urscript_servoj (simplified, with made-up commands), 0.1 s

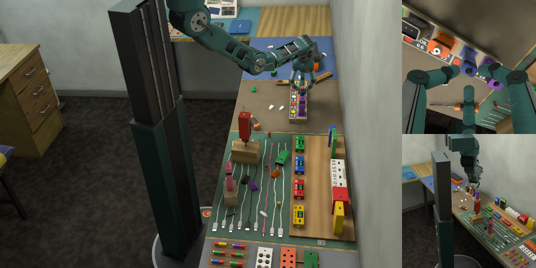R joints -59 39 53 30 -66 127, 320 499 141, 1 -1 -100, 28 -96 2, 33, tips 0 -25 152, 21 12 152, -22 13 152. Torso joints 811. Base. Camera 725 -1085 1148, -41 68 -61, 89 45 -10
servoj([-1.0362, 0.6769, 0.9266, 0.5243, -1.1475, 2.2154])
rq_move(198)
set_thumb([0.000, -0.025, 0.152])
set_index([0.021, 0.012, 0.152])
set_middle([-0.022, 0.013, 0.152])
set_torso([0.811])
set_base([0.000, 0.000, 0.0000])

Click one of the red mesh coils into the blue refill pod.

servoj([-0.9919, 0.5392, 1.2424, 0.5164, -1.3116, 2.2842])
rq_move(197)
set_index([0.021, 0.013, 0.153])
set_base([0.000, 0.000, -0.0001])
